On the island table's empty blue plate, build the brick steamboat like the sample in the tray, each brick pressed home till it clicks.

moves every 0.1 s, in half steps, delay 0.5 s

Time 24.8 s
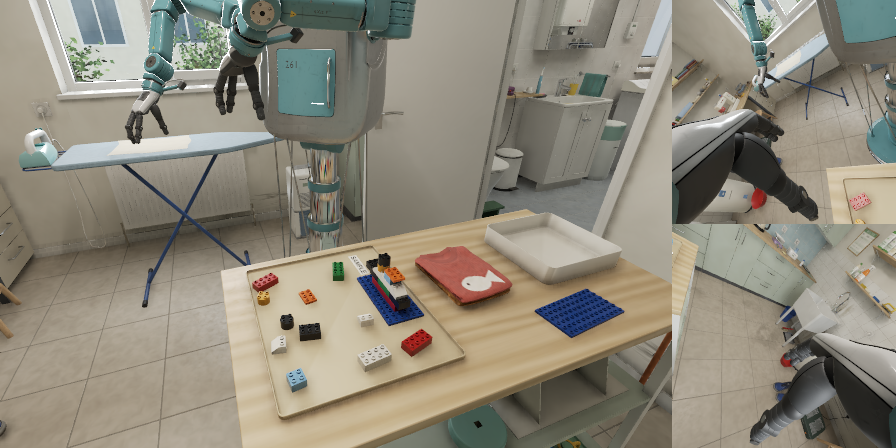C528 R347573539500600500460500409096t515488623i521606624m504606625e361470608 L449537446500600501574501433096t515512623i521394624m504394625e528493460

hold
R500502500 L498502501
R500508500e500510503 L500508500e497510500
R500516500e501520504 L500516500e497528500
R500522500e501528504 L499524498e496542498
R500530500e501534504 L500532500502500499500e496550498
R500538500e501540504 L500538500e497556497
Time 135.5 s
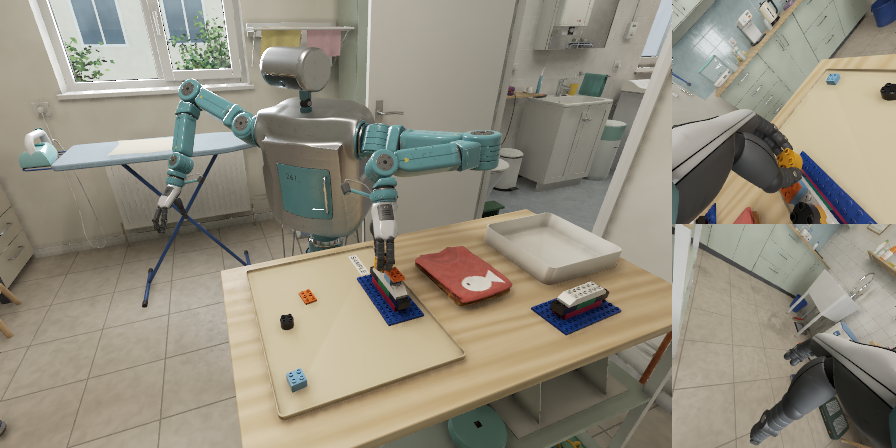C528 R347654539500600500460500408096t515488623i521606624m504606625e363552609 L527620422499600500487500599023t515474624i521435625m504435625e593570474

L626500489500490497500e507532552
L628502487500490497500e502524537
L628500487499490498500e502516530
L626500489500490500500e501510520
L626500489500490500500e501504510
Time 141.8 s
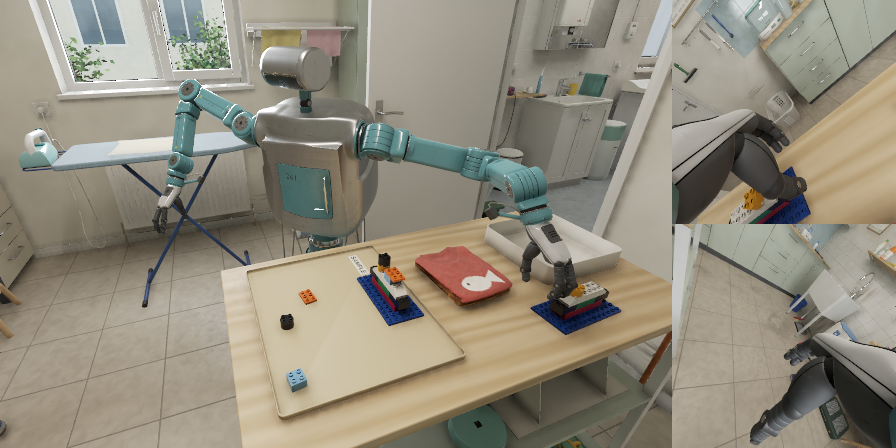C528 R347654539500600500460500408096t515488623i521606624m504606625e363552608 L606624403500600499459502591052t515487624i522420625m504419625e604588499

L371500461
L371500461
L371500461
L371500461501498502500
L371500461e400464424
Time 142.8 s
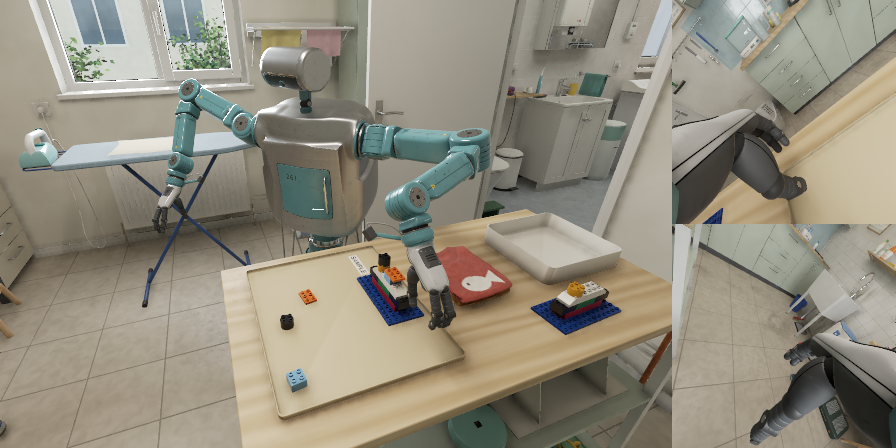C528 R347654539500600500460500408096t515488623i521606624m504606625e363552608 L538625383501600500457500590052t515487624i522420625m504419625e580565460

L376512463e366518479
L385524465500500500500e365534491
L402540470e372548503
L432552478
L461558488
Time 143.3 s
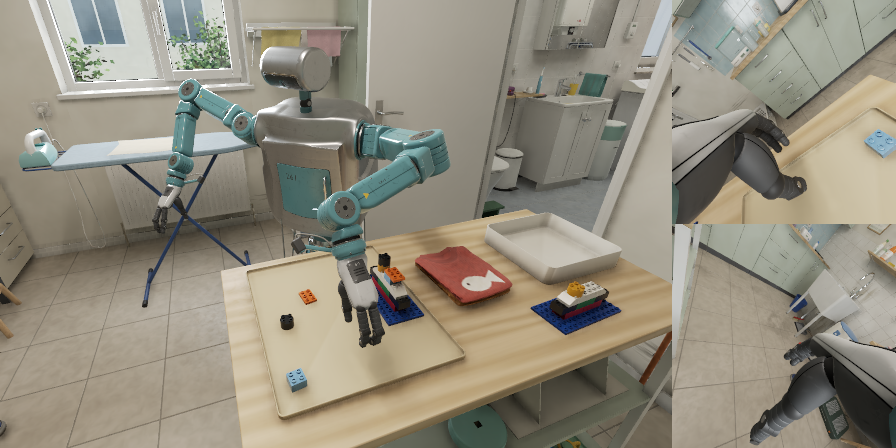C528 R347654539500600500460500408096t515488623i521606624m504606625e363552608 L504625373500600500455500590052t515487624i522420625m504419625e550562445

L484552493
L495540497
L499520498
hold
hold
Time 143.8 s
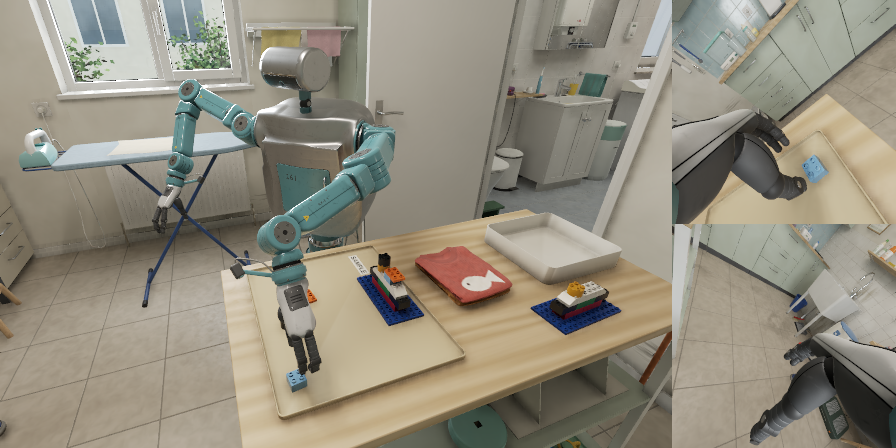C528 R347655539500600500460500408096t515488623i521606624m504606625e363552608 L479634365500600501455499589052t515487624i522420625m504419625e516572443

hold
L502516499t500494500i500505500m500505500
L502532499
L500536500i500505500m500505500
L500528500t500496500i500504500m500505500
L501516502t500497500i500504500m500505500
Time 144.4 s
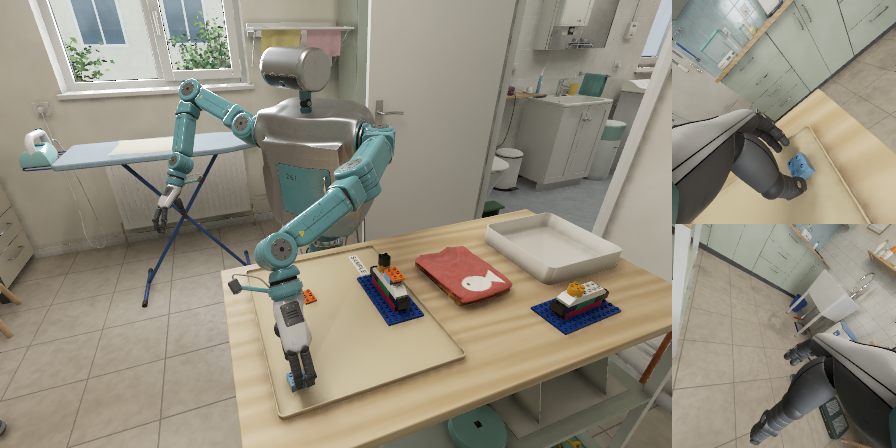C528 R347654539500600500460500408096t515488623i521606624m504606625e363552608 L478641365500600500455500589052t515487624i522420625m504419625e511578444

Lt500497500i500504500m500505500
Lt500497500i500504500m500505500
Lt500496500i500504500m500505500
Li500504500m500505500
Lt500496500i500504500m500505500
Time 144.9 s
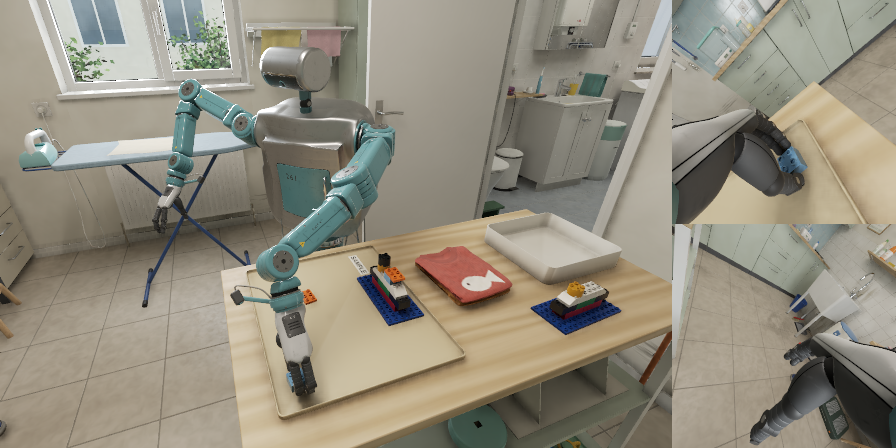C528 R347654539500600500460500408096t515488623i521606624m504606625e363552608 L478648365500600500455500589039t515481624i522427625m504427625e509583445

Lt500501500i500501500m501500500
Lt500490498i499505499m501503499
Lt501479494i499511496m500506497
L500490500t502471491i499517495m500510496
L500470500
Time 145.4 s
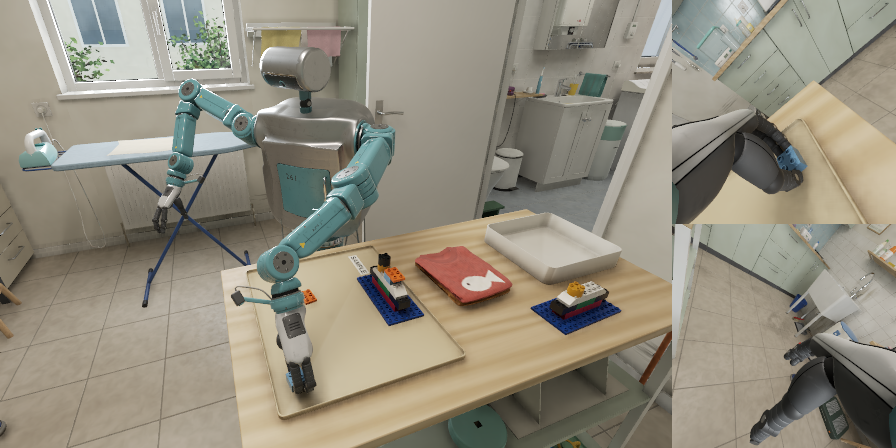C528 R347654539500600500460500408096t515488623i521606624m504606625e363552608 L478648365500600500455500589029t516477624i522432625m504433626e510583445

L503446500i499517494m501511496
L507424502
L522406505t503473491e548430492
L543396514
L573406522500502500500
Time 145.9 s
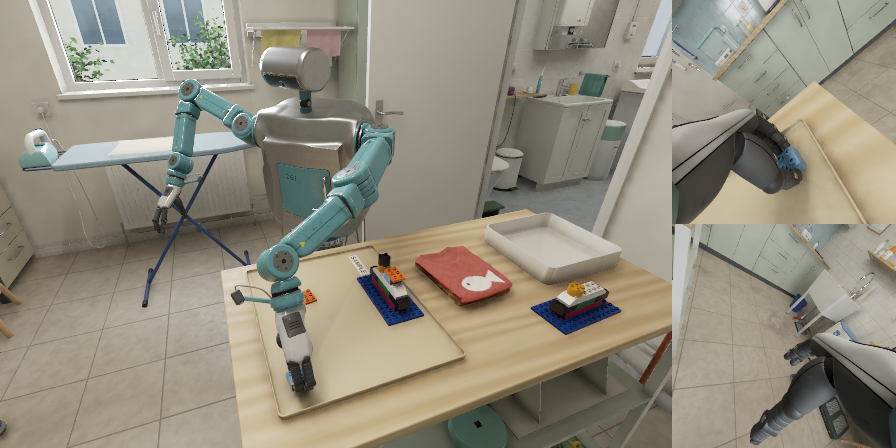C528 R347654539500600500460500408096t515488623i521606624m504606625e363552608 L478647365500600500455500589026t515475624i521434625m504434625e510582445

L598430530
L616458536503502500500
L626480538503502500500e634474526
L629494539
L629500539500502500500
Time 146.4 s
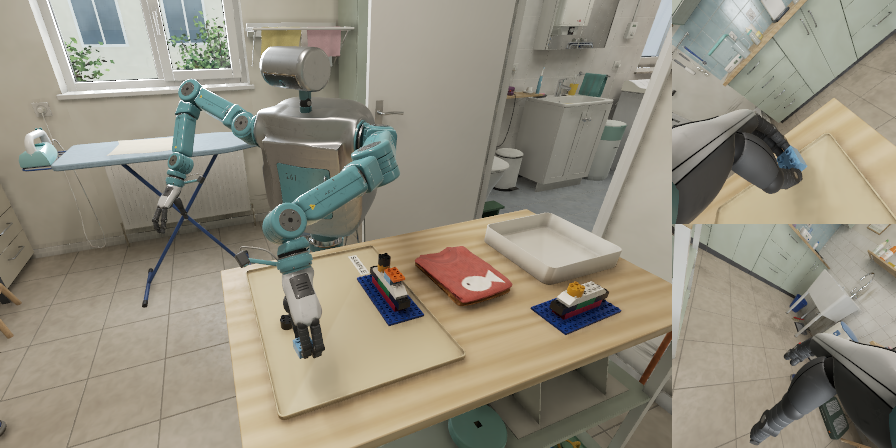C528 R347654539500600500460500408096t515488623i521606624m504606625e363552609 L485624367500600500456501590025t516475624i520434625m505435625e521568443

L629500539500504500500
L627500540
L626500538502502499500
L627500537
L629500539502502499500
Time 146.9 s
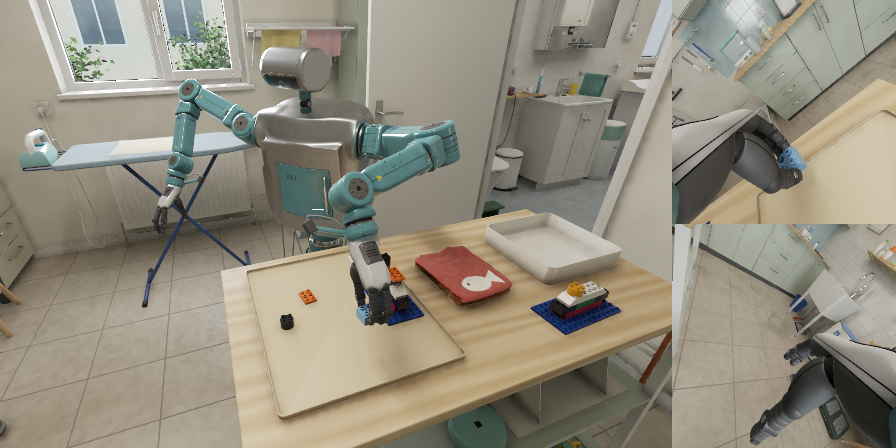C528 R347654539500600500460500408096t515488623i521606624m504606625e363552608 L516616376500600500457500590025t516475624i520434625m505435625e556558448

L629500539
L629500539500502500500
L627500537500502500500
L626500538
L626500538502502499500e527548566
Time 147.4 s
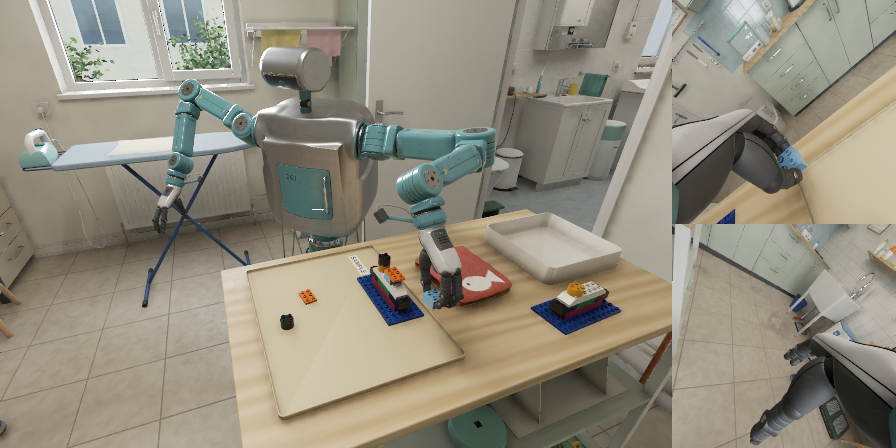C528 R347654539500600500460500408096t515488623i521606624m504606625e363552608 L550616386500600499459501591025t516475624i520434625m505435625e584565464

L627500540e521548563
L629502539500502500500e514542551
L629502539500502500500e509534542
L627500537502504499500e504526530
L626500538
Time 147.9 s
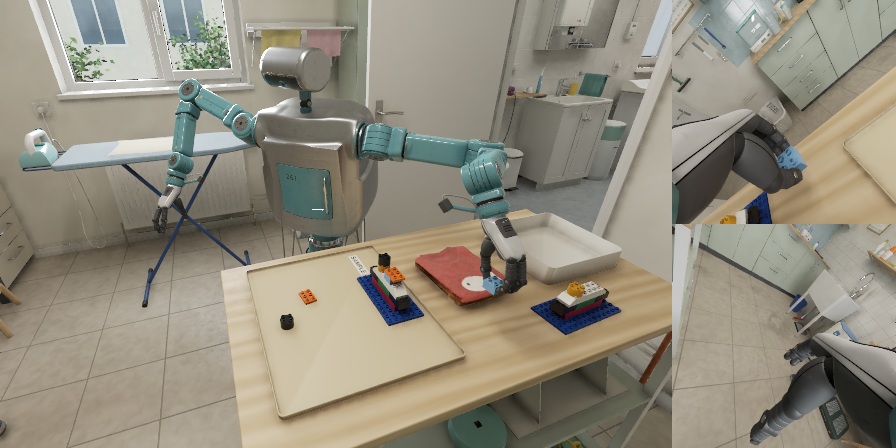C528 R347654539500600500460500408096t515488623i521606624m504606625e363552608 L583616397500600500461500592025t516475624i520434625m505435625e600578485

L627504540
L620512538499502498500
L611522533
L589534525
L562546518
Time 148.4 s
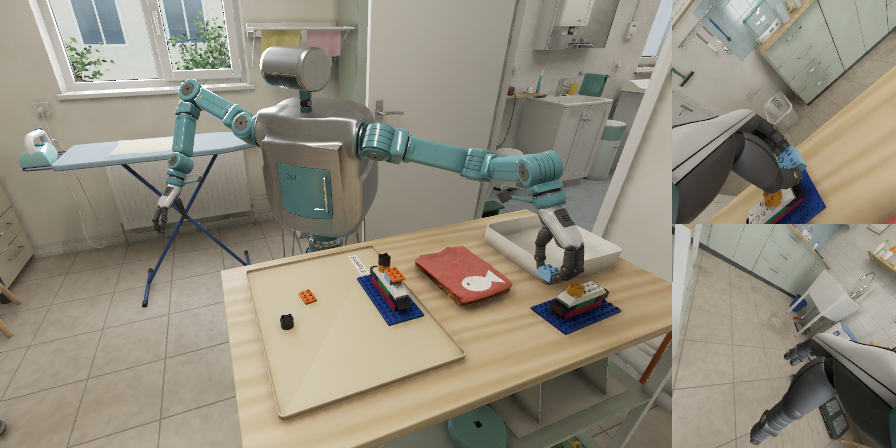C528 R347654539500600500460500408096t515488623i521606624m504606625e363552609 L617616407499600500464500593025t516475624i520434625m505435625e603588498

L537548511
L517544504e497514500
L504530502
hold
hold
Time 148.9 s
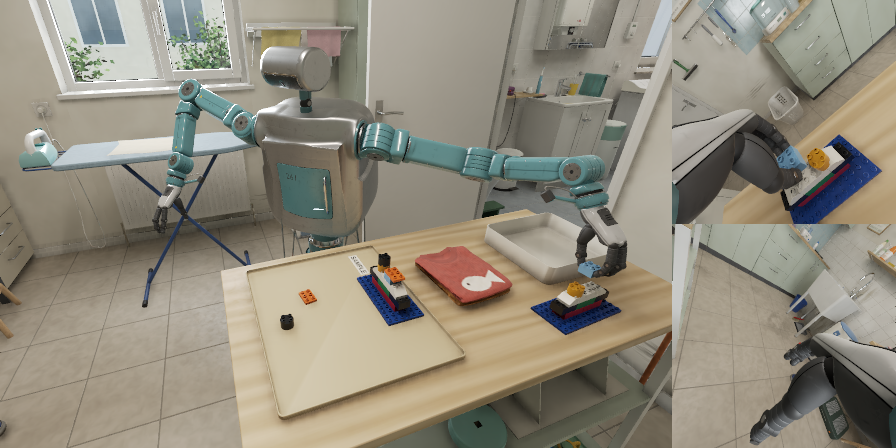C528 R347654539500600500460500408096t515488623i521606624m504606625e363552609 L645622416499600500465500594025t516475624i520434625m505435625e604588500

hold
hold
L500506500500502500500
L500510500
L500510500501502502500
